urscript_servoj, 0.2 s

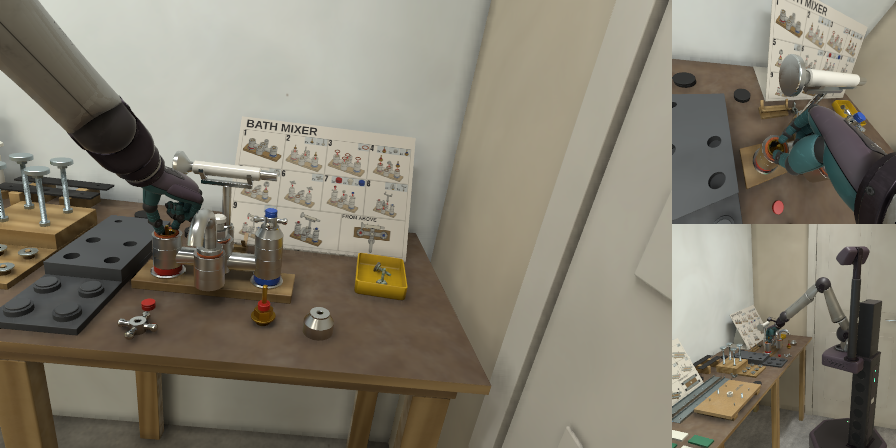R joints -36 26 -19 106 -38 13 83, 585 157 113, 13 22 -97, 93 -38 4, 4, tips 16 33 124, 16 61 126, 6 42 70, -10 41 61, -22 40 56. Torso joints 604. Base. Camera 35 -284 407, 90 23 -36, 29 -95 12
servoj([-0.6212, 0.4573, -0.3390, 1.8576, -0.6711, 0.2252, 1.4464])
rq_move(244)
set_thumb([0.016, 0.033, 0.124])
set_index([0.016, 0.061, 0.126])
set_middle([0.006, 0.042, 0.070])
set_ring([-0.010, 0.041, 0.061])
set_little([-0.022, 0.040, 0.056])
set_torso([0.604])
set_base([0.000, 0.000, 0.0000])

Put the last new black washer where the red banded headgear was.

servoj([-0.6023, 0.4326, -0.3144, 1.8530, -0.6587, 0.2524, 1.4202])
rq_move(255)
set_thumb([0.015, 0.038, 0.123])
set_index([0.016, 0.056, 0.124])
set_middle([0.006, 0.043, 0.072])
set_ring([-0.010, 0.040, 0.064])
set_little([-0.021, 0.040, 0.058])
